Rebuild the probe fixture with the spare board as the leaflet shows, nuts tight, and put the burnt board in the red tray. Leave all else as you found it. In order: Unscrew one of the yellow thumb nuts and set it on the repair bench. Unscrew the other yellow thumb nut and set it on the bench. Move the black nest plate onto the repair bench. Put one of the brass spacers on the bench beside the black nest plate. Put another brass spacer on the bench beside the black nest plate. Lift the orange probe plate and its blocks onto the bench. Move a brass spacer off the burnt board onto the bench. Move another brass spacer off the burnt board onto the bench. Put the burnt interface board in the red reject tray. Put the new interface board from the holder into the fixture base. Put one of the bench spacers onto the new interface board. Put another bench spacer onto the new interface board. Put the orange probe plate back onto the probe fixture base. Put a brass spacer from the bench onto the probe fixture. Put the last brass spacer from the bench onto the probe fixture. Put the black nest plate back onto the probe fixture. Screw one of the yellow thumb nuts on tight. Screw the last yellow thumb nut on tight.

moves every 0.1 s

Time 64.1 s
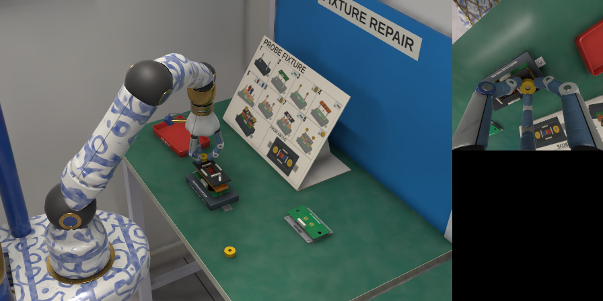C537 R487761593500600500543500590022t500481646i516511645m484509646e463664523

R499499499500441501500
R499499499500441501500
R499499499501442500500
R499499499501442500500e519515490
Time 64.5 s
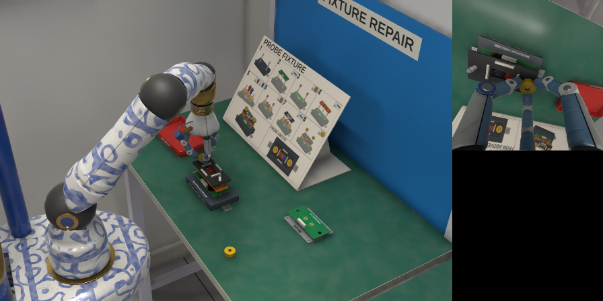C537 R487761593500600500457500590022t500481646i516511645m484509646e471669518

R499499499500442500500
R499499499500442500500
R499499500500441500500
R499499499500443500500e518520494
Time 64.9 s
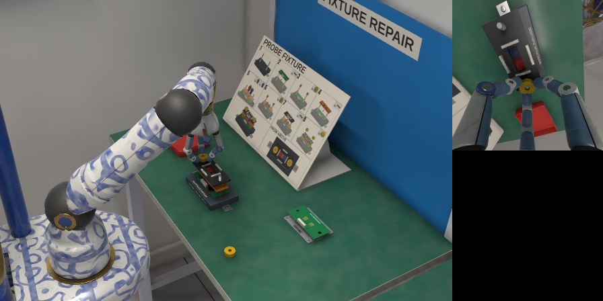C537 R487761593500600500403500524022t500480646i516511645m484508646e479676515

R499499499500453500500
R500499499500464500500
R499499500500480500500
Ri493493496m513493493
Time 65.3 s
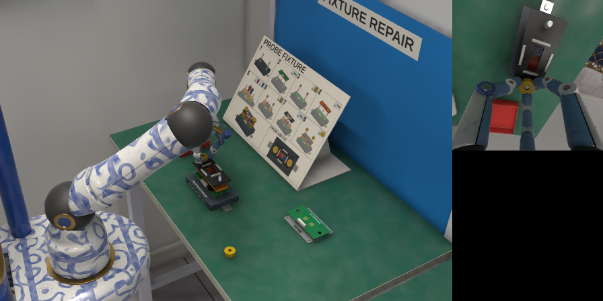C537 R487761593500600500404500470022t500480646i516510645m484508646e484682513

Rt500508497i495494497m511494494
Rt500506498i497496498m508495496
R500499499t500505498i497497498m506496497
Rt500502499i499499499m502499499
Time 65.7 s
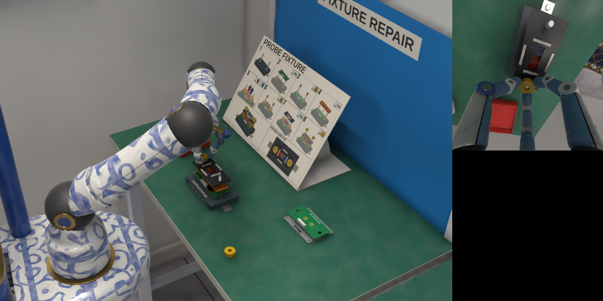C537 R487761593500600500405500470023t500479646i517510645m484508646e484682513

R500499499500503500500t500500499i500501500m499500500
R500499500500514500500t500499500i501501500m499501500
R500500500500528500500t500498500i501501500m499501500
R500500499499542500500t500498500i502501500m498501500e490487504
